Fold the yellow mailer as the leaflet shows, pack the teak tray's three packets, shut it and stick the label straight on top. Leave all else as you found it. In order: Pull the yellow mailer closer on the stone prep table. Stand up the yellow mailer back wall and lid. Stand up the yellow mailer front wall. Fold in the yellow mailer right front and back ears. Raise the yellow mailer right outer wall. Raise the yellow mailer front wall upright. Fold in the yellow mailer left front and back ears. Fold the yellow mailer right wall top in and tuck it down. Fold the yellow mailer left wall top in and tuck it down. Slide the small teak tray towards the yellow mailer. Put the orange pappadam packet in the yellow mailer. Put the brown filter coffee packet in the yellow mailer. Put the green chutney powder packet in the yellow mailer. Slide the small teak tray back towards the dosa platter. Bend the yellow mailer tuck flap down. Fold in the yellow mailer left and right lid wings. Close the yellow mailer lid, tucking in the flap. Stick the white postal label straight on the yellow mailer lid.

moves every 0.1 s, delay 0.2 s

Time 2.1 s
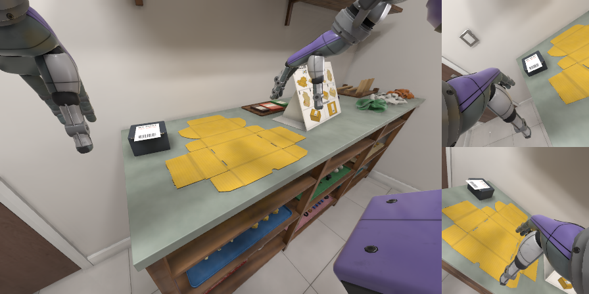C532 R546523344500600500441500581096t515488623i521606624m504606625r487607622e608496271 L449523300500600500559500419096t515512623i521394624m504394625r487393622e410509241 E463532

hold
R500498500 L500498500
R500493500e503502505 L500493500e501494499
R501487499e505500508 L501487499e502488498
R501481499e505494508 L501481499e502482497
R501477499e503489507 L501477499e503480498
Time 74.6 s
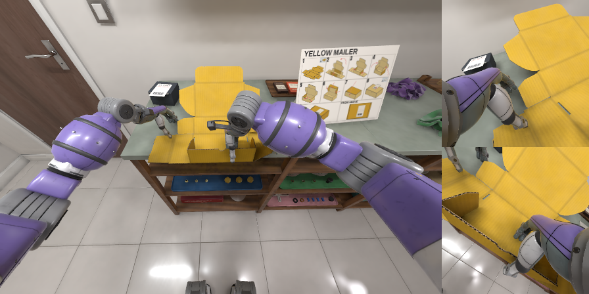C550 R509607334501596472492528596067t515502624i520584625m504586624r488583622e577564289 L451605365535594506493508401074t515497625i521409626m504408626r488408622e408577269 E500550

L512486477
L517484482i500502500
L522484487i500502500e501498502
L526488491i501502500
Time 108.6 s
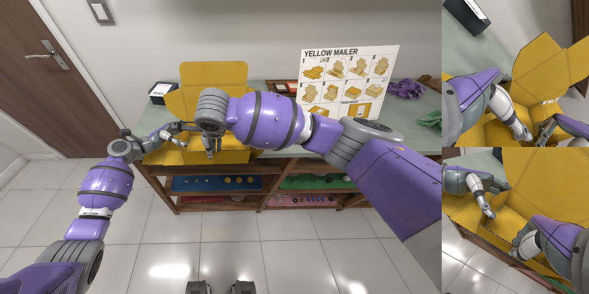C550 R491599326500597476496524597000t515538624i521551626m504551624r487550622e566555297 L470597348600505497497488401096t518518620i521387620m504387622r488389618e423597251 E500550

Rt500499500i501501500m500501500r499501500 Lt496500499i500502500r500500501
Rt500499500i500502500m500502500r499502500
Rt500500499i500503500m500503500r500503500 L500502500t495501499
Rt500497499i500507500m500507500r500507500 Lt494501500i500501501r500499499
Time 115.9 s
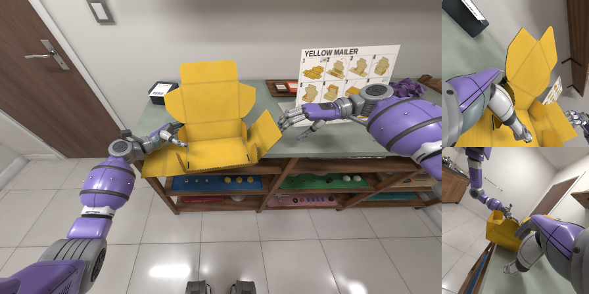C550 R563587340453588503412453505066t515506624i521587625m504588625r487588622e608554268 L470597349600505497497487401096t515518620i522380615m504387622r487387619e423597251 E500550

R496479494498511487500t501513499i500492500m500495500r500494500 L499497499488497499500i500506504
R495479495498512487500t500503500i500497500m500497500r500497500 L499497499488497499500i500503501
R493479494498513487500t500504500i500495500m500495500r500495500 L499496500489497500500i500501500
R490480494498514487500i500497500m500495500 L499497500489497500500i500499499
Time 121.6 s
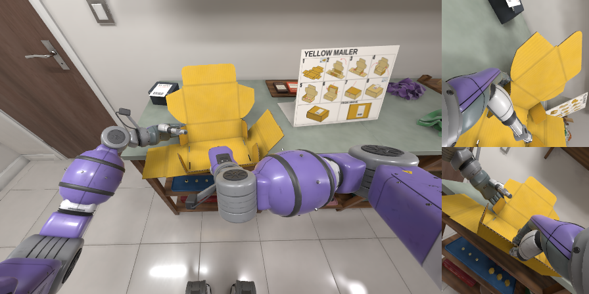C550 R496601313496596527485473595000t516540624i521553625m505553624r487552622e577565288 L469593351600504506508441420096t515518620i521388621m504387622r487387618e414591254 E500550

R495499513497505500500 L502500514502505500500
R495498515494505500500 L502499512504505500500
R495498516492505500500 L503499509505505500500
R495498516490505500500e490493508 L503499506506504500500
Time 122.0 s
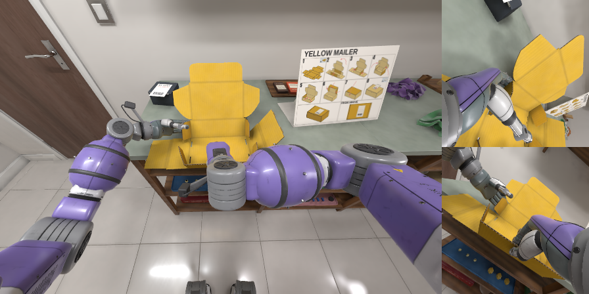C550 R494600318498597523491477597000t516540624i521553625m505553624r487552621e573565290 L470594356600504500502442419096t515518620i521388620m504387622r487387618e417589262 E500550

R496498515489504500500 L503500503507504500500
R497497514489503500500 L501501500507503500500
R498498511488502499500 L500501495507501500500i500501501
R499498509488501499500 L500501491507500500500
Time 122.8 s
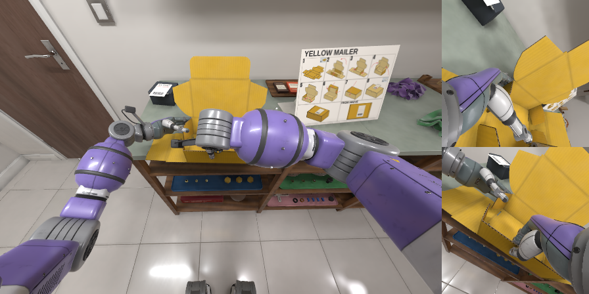C550 R492599325500600491498509600000t516540624i521553625m505553624r487552621e567561294 L471594354600505495498458409096t515519620i521388621m504387622r488385618e419591260 E500550

R500500505492500500500 L501501493505501500500r499503501
R500500504494500500500 L501501494504501500500r499504501
R500500503497501500500 L500501496m500501500r499505502
Li500499500r500506502
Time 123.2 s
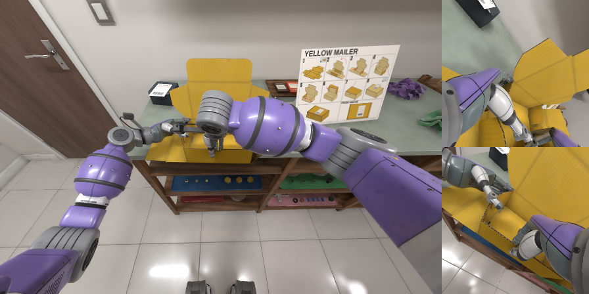C550 R493599327500598479497521598000t516540624i521553625m505553624r487552621e566560295 L471594352600505495497466406096t515519620i521389621m504387622r487384617e419593256 E500550

R500500501500500500500 Lr500507503
hold
Rt502524489m500496498r501496498 Lr499507503
Lr499508503
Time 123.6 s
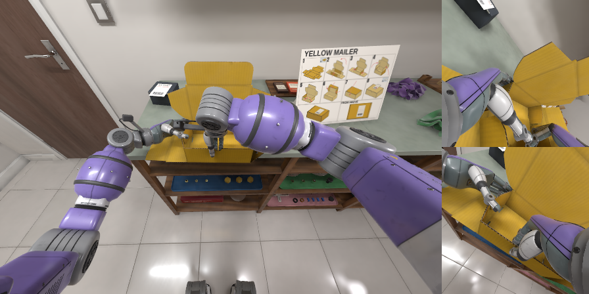C550 R493599327500597477497523597000t516540624i521553625m505553624r487552621e566559295 L471594351600505495497467406096t515519620i521388621m504388622r488385617e419593256 E500550

hold
Rt503527488i499485494
Rt505538478i499478489m500492496r501494497 L502501499502501500500r499508503
Rt506540476i499477488m500491496 L502503498505501499500
Rt506541475i499476487 L503504497507501499500r500508503
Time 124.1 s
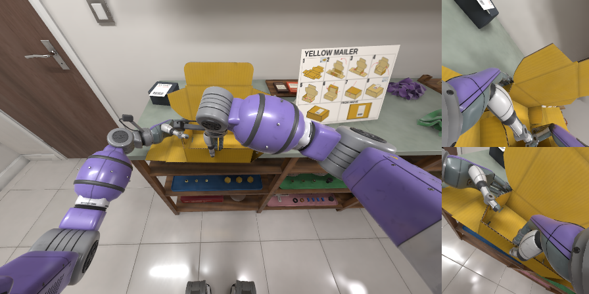C550 R493599327500597477497523597000t515540624i520552625m505553624r487551621e566559295 L471594351600505495497468405096t515519620i521388621m504388622r487386618e420594256 E500550

L503504497507502499500
Ri498477488 L503504498507502499500
L503505498507502499500
L502505498507502500500
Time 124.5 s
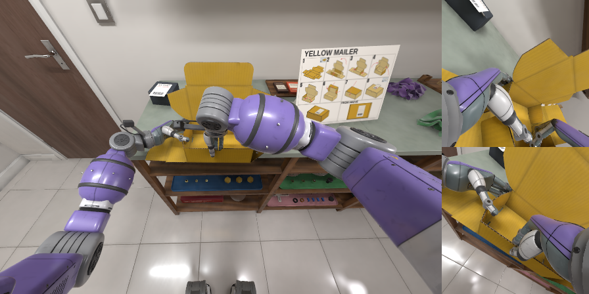C550 R493599327500597478497522597000t515540624i521552625m504552624r487551621e566559295 L472595350600505494495478403096t515519620i521388621m504388622r487388619e422595255 E500550

Rt505536480i498481490m500493497r501495498 L501506498507501500500r500506501
Rt501516494i499492497m500497499r501498499 L501505499505501499500r500505501
Rt500499500i500501500m501500500r500501500
Rt500499500m500501500 L501502499t496499500r500503501
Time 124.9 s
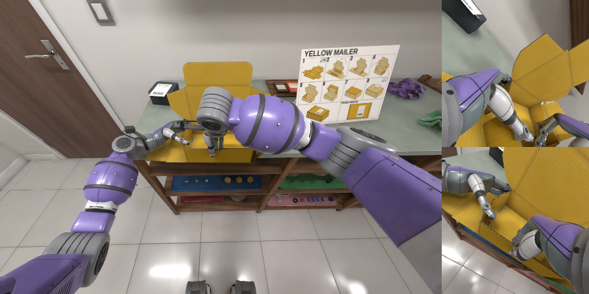C550 R493599327500597478497522597000t515540624i521552625m503552625r487551621e566560295 L472597350600505493494488401096t518519620i521388621m504388622r488390619e425596255 E500550

Rt500499500i500502500m500502500r500502500 L501502499500500500500
Rt500499500i500502500m500503500r500503500 Lt495498500r499502501
Rt500497499i500505500m500505500r500506500 Lt494499500r499501501
Rt500491499i500510500m500510500r500512500 Lt493499500
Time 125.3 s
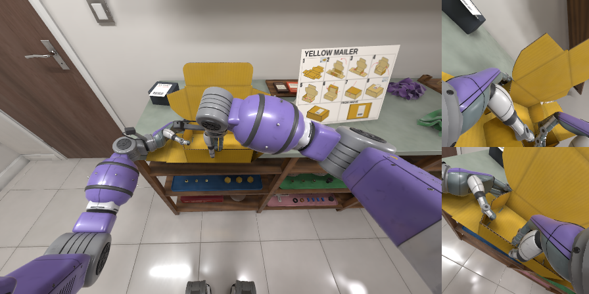C550 R493599327500597478498522597003t515536625i521554625m504554625r487553621e566560295 L472597350600505493494488401096t519518620i521388621m504388622r488390619e425596255 E500550

Ri500509500 Lr500501500
Rt500495500m500506500 Lt492499500
Ri500503500 Lr500501500
Lt491499499r499500500
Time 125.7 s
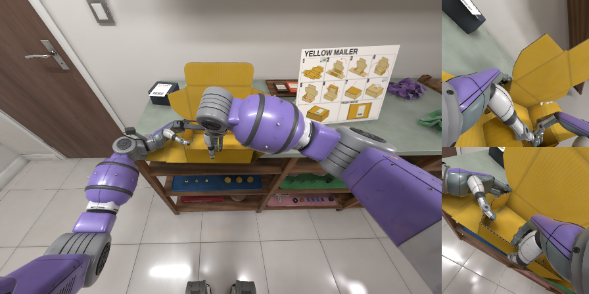C550 R493599327500597478498522597021t515528624i521564625m504564625r487565621e566559295 L472597350600505493494488401096t518518620i521388621m504388622r488389619e425596255 E500550

R500499500t500499500i500502500m500502500r500502500 Lt491498499
R500489500t500498500i500502500m500503500r500503500
R501476500i500502500e500486506
R504467500t500496500i500503500m500504500r500503500 Lt491499500r500499500
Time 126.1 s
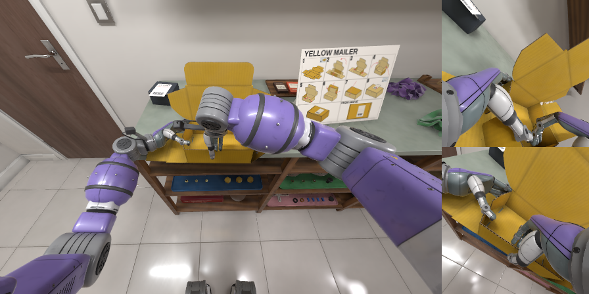C550 R493598327500597478498522597024t515527624i521566625m504566625r487567621e565559295 L472597350600505493494488401096t517518619i521388621m504388622r487388618e425596255 E500550

R507465500501499500500t500497500 Li499501500
R515468497502495500500t500495500i500505500m500504500r500505500
R525473495504491500500t500498500i500503500r500503500 Lt491499500r501500500
R531476494505489500500t500495500i500505500m500505500r500505500
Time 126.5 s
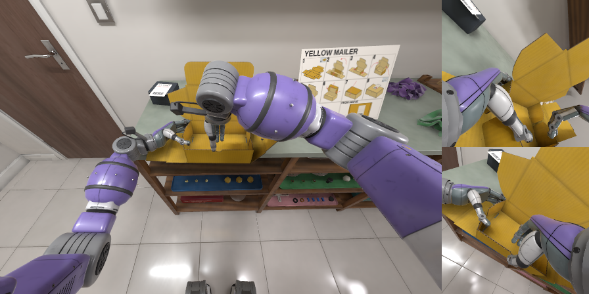C550 R496584327501598479495521598031t515524624i521570625m504570625r487570621e568552297 L473597350600505493494488401096t516518620i521388621m504388622r487387618e425596255 E500550

R533477493506489501500t500498500i500502500m500502500r500502500
R534478494506487502500t500494500i500505500m500505500r500505500 Lt491498499i500501500
R536480495506485502500t500498500i500502500m500502500r500502500e546490477
R535484496507483502500t500495500i500505500m500505500r500505500e546490472
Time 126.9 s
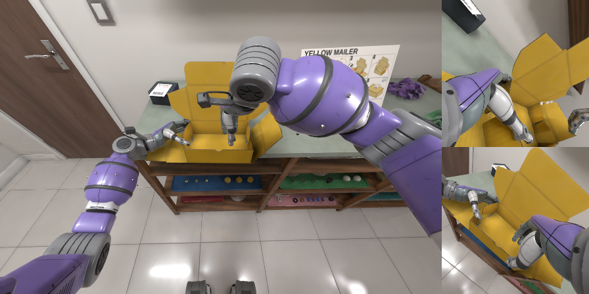C550 R509574324502599488478512597040t515520624i521574625m504575625r487575621e584549292 L472597350600505493494487401096t516519620i521388620m504388622r488387618e425596255 E500550

R534486497507482503500t500498500i500502500m500502500r500502500
R532489498506482504500t500495500i500504500m500504500r500504500 Lt496497501m500501500r500503502
R531490499506483504500t500498500i500501500m500501500r500501500 Lt499491503i500503501m500503501r500505503
R530491499506483504500t500496500i500504500m500504500r500504500 Lt499485504i500507502m500505501
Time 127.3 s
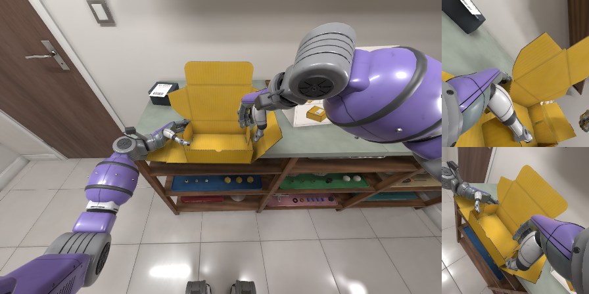C550 R523568323499600499455501589048t515515624i521579625m504579625r487579621e602546279 L472597350600505493494488401096t516518619i521388620m504388622r488387619e425596255 E500550

R531491499506482504500t500499500i500501500m500501500r500501500 Lt498485504r500505501
R532494501506482505500t500496500i500504500m500504500r500504500 Lt497490503i500504502r500505501
R532497504505482505500t500498500i500501500m500501500r500501500 Lt496497501i500501501
R534502508505482505500t500496500i500504500m500504500r500504500 Lt496501500i500500501m500501501r500501501
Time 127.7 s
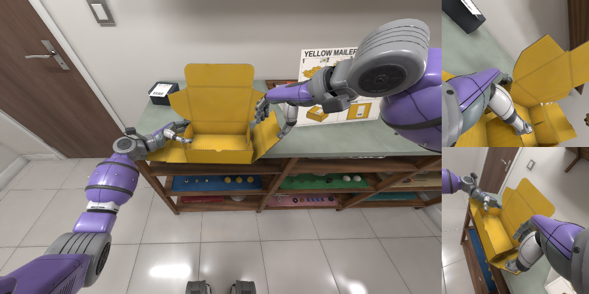C550 R535565323493600507434490575054t515512624i521581625m504582625r487582621e614543264 L472597350600505493494488401096t519505624i521393622m504391623r488390620e425596255 E500550

R534507512505482506500t500499500i500501500m500501500r500501500 Lt496503499r500501500
R536513516504482507500t500497500i500503500m500503500r500503500 Lt496504499i500499500
R537516519504482507500t500499500i500501500m500501500r500501500 Lt496504499
R536517520504482507500t501497500i500503500m500503500r500503500 Lt496503499r499500500
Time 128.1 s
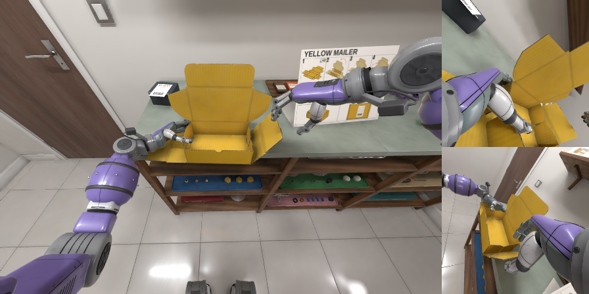C550 R549567328482598510419479555060t514509624i521584625m504585625r487585621e620542253 L472597350600505493494488401096t519509623i521392622m504392624r488390620e425596255 E500550

R535517520504483507500t501499500i500501500m500501500r500501500 Lt496503499
R534518520504482507500t500497500i500503500m500502500r500503500
R531520519504482507500t500499500i499501500r500501500 Lt496503499i500499500
R521526516504483508500t500498500i499502500m500502500r500502500 Lm500500501
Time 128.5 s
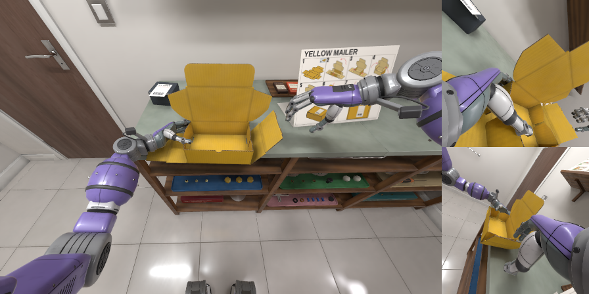C550 R563574336469595509411468533065t515507624i522587625m504587625r487587621e617548256 L472597350600505493494488401096t519512622i521391622m504392624r487390620e425596255 E500550

R508533512503485509500
R495538508502487509500t500498500r500502500e478518523
R489537505501490509500i500501500
R490526503501493506500
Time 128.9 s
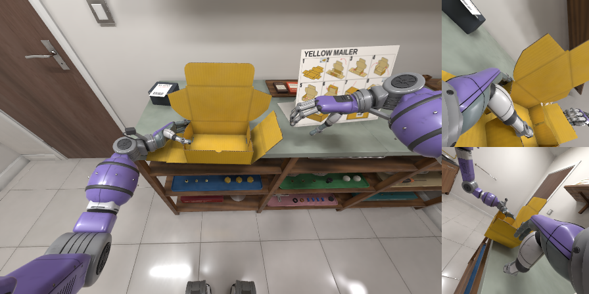C550 R567586341455589505412455511068t515505624i521588625m504588625r487589621e608556267 L472597350600505493494488401096t519513622i521389622m504391624r487390620e425596255 E500550

Lt496502499
R499501500
hold
hold
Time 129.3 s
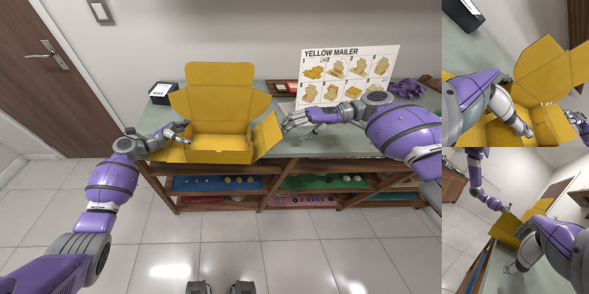C550 R564592341450586503414449505069t515504624i521589625m504589625r487590621e604559270 L472597350600505493494488401096t519514622i521389622m504391624r487390620e425596255 E500550

R490496498
R479492496
R473489496
R473488498
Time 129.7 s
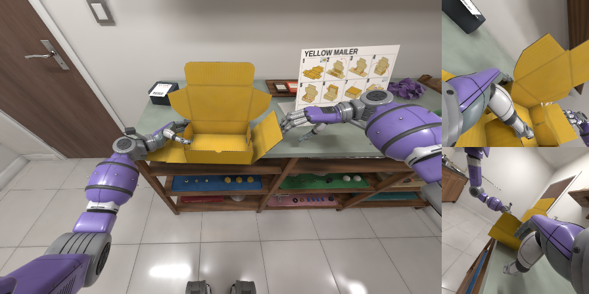C550 R561591340450587503414450505069t515504624i521589625m504589625r487590621e605560269 L472597350600505493494488401096t519515621i521389622m504391624r487390620e425596255 E500550

R474487499500499499500
R475486500500499498500
R476487500500500497500
R476490501
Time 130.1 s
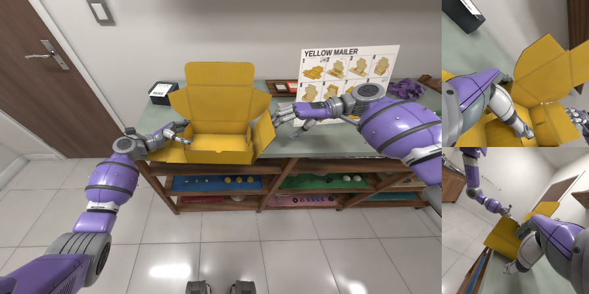C550 R550586340452588503413452505069t515504624i521589625m504589625r487590621e604560269 L472597350600505493494488401096t519515621i521389622m504391624r487390620e425596255 E500550

R475492501500500498500e497496506
R474494501500500498500
R477498501500500498500m500501501
R479501500500500498500t500501500i500499500m500500501r500499500
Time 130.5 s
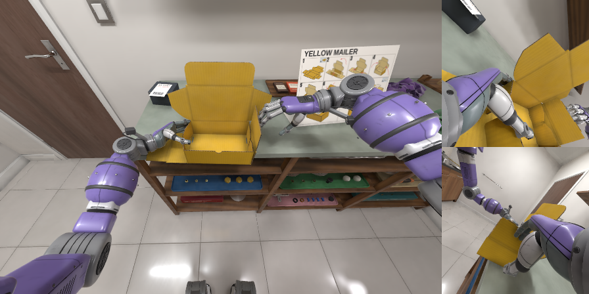C550 R540582340455589503411455505069t515504624i521589625m504588625r487590621e603559272 L472597350600505493494488401096t519515621i521389622m504391624r487390620e425596255 E500550

R482505500
R485508500t500502500i500499500m500498500r500497500
R487512500500500499500
R488514500500500497500t500503500i501498500m500497499r500497500
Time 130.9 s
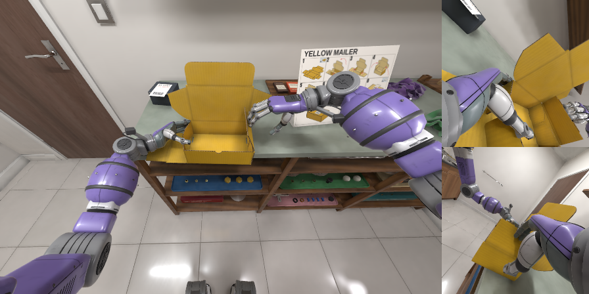C550 R533584340456590503410456505067t515505624i520587625m504588626r487589621e601560273 L472597350600505493494488401096t519515621i521389622m504391624r487390620e425596255 E500550

R490515501500500496500t500505500i500497500m500499499
R492515500500500496500t500513500i500493500m500497500r500496500
R494516500500500495500t501526497i500485499m500493499
R495516500500500494500t502529495i500482498m500490499r500497500
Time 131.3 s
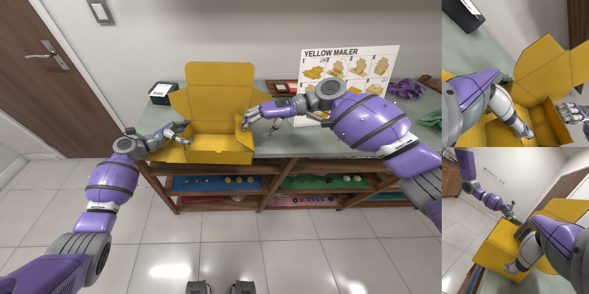C550 R529589341460592502409460505059t515511624i521586625m504586625r487585621e599562275 L472597350600505493494488401096t519515621i521389622m504391624r487390620e425596255 E500550

R499513501499500494500t500492500i500501500m500497500
R503509501499500494500i500506501m500502501
R507507500500500495500t499480503i500508501m500504501
R507505500t499495501i500502501m500499502r500498500
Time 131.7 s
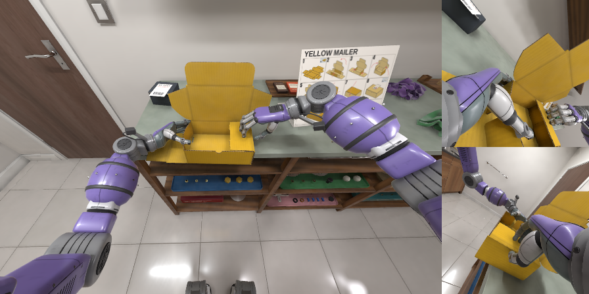C550 R528594341467594502406467506046t516519624i521580625m504581624r487583621e597562276 L472597350600505493494488401096t519515621i521389622m504391624r487390620e425596255 E500550

R503507500500500496500i500498500
R497509500499500494500t500504500i500497500m500497500r500498500
R493512500499500493500t500506499i500499499m500499499r500498500
R492513500499500493500t501508499i500499499m500500499e496496506
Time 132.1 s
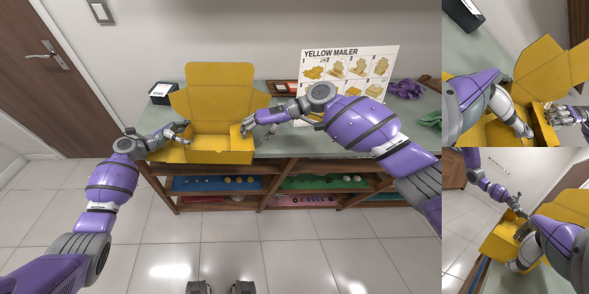C550 R529596341472596502404472505053t515514624i521581626m504583626r487581621e597561276 L472597350600505493494488401096t519515621i521389622m504391624r487390620e425596255 E500550

R494512501499501493500i500499500e496496506
R496509501500501493500t500505500i500496500m500497500
R497508500500500493500t500504500m500497500
R498507501500500493500i500496500m500496500
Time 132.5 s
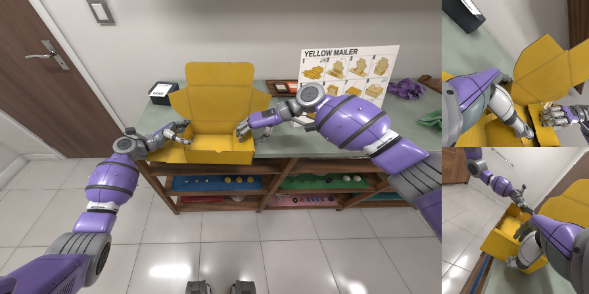C550 R526600341480598501402480506045t516522624i521581625m504583625r487580621e596561278 L472597350600505493494488401096t519515621i521389622m504391624r487390620e425596255 E500550

R499507503501500492500t500503500i500496500m500497500
R500507505503499491500t500503500i500496500m500497500r500499500
R501504509506498491500i500496500m500497500
R502503511508498491500t500503500i500496500m500497500
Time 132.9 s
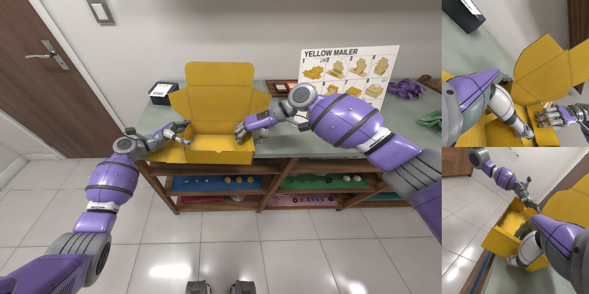C550 R526603342491600503401491505038t516526624i521578625m504579625r487579621e594559281 L472597350600505493494488401096t519515621i521389622m504391624r487390620e425596255 E500550

R502502511513499493500i500496500m500497500r500499500
R501501509517499495500t500503500i500495500m500497500
R501501507520499497500m500497500
R501501506520499498500t500502499i500495499m500497500
